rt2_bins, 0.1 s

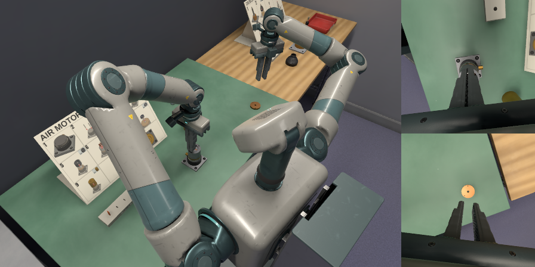R 443 -519 1036, 0 0 -100, -37 -93 0, 19. L 403 -63 970, 0 0 -100, 99 17 0, 2. Camera -106 389 1802, 48 -47 -74, -69 -72 1

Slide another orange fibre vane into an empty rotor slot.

0 128 128 128 128 128 128 217 128 128 128 128 128 128 254
